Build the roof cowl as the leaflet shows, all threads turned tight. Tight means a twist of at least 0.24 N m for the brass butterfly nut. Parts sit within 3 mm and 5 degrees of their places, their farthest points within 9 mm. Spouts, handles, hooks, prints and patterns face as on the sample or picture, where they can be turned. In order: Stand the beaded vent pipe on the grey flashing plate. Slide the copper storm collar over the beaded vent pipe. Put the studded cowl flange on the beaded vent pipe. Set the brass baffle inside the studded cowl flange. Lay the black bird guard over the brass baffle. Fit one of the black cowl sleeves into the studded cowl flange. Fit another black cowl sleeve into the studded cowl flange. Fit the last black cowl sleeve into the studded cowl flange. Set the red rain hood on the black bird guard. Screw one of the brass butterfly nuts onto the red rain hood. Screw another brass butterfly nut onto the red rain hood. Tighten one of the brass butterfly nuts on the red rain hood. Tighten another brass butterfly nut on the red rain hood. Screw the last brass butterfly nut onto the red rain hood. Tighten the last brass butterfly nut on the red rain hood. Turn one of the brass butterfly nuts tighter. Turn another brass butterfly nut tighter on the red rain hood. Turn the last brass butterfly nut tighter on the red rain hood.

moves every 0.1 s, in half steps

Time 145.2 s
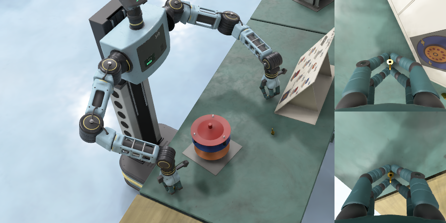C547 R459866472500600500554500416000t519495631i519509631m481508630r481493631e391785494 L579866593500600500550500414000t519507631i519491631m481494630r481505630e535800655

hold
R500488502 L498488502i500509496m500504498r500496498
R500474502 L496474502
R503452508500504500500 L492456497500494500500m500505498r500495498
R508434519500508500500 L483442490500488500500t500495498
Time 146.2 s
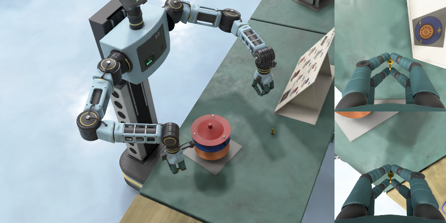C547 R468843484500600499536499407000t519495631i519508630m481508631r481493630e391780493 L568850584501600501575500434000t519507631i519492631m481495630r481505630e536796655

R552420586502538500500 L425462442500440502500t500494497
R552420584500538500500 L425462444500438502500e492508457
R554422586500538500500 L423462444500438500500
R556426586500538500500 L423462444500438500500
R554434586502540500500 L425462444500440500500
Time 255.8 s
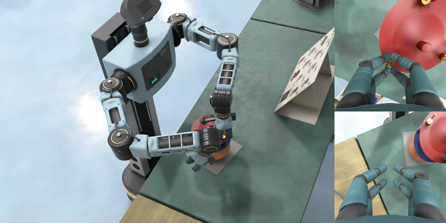C547 R490819470478594526575500566013t518486631i519515631m481515631r481485631e427774465 L517828506500600500488500599000t519507631i519495631m481495631r481507632e528775582

L500498504500492500500
L500494504500454500500
L500488504500408500500
L498482504500376500500
L498480502500362500500t500495498i500508497m500508497r500491496
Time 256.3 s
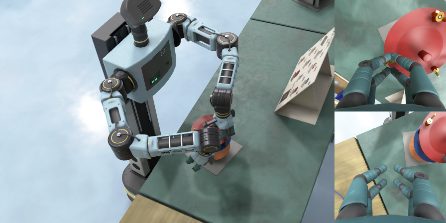C547 R490819470477594526575500566013t518486631i519515631m481515631r481485631e427774465 L517826506500600500448500585000t519507631i519495631m481495631r481507632e527774582

L500484502500360500500i500509496m500509496r500490496
L500488502498358500500t500494498i500510496m500510496r500489496
L500494504498358500500t500494497i500510495m500511495r500488495
L500496504498358500500t500496498i500507497m500507497r500492496e500506498
L500498504500358500500t500497499i500505498m500505498r500494497
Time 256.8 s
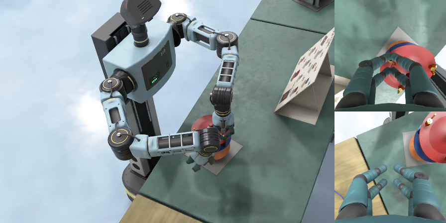C547 R490819470477594526575500566013t518486631i519515631m481515631r481485631e426774465 L517824506500600500400500498000t519507631i519495631m481495631r481507632e527773582

L500498504500358500500
L498500504500358500500t500497498i500505497m500505497r500494497
L498500504500358500500t500497498
L500500504500358500500
L500500504500358500500t500498499i500505498r500495497
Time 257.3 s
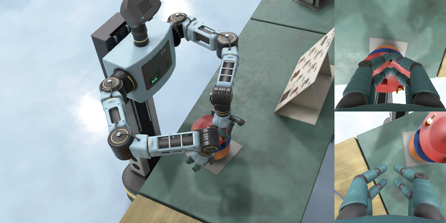C547 R490819470477594526575500566013t518486631i519515631m481515631r481485631e426774465 L517824506500600500452500412000t519507631i519495631m481494631r481507632e527774582

L500506504500358500500m500505498
L500512504500358500500i500504498
L500518504500358500500
L500518502500372500500m500504498
L498512502500450500500
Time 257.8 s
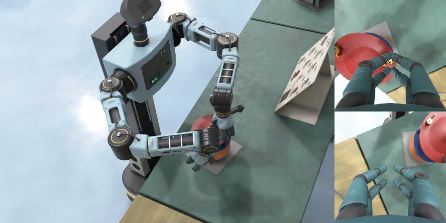C547 R490819470477594526575500566013t518486631i519515631m481515631r481485631e426774465 L517827506500600500551500414000t519508631i519495631m481495631r481507631e528775582

L498508502500540500500r500495498
L500502504500608500500
L500500504500634500500
L500498504500640500500
L500500504500642500500r500496498
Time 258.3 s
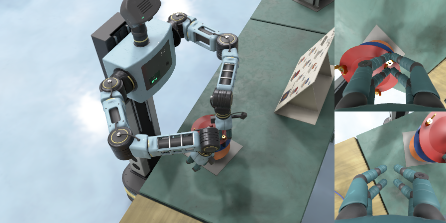C547 R490819470477594526575500566013t518486631i519515631m481515631r481485631e426774465 L517828506500600500493500400000t519508631i519495631m481495631r481507631e527775582

L500500504500642500500t500495498i500509496m500509496r500491496
L500500504498642500500t500494497i500510495r500489495
L500498502498642500500m500510495
L502498502500642500500m500510496
L502498502500642500500t500494498
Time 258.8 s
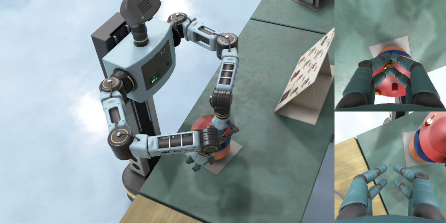C547 R490819470477594526575500566013t518486631i519515631m481515631r481485631e427774465 L517828506500600500410500456000t519507630i519496630m481495630r481507631e527775582

L500500504500642500500i500510496r500489495
L500500504500642500500
L500500504500644500500t500493498m500510496r500488496
L500498502500644500500r500488495
L500498502500642502500
